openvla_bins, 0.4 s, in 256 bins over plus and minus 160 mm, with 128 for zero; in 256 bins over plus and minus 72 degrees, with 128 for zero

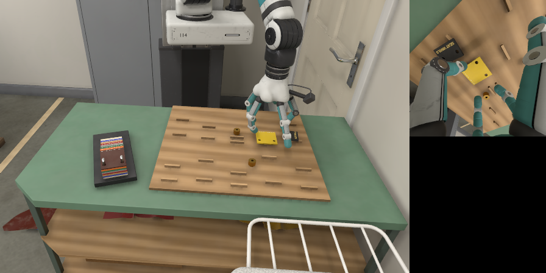R 177 -35 886, -4 82 57, -100 -6 2, 73, tips 0 -45 146, 112 -37 129, 26 36 146, -26 36 146, -113 -36 129. Base. Camera 540, 3 -82 -57

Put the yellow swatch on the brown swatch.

127 148 143 128 128 128 118 128 128 128 128 128 128 128 128 128 128 128 128 128 128 128 128 128 128
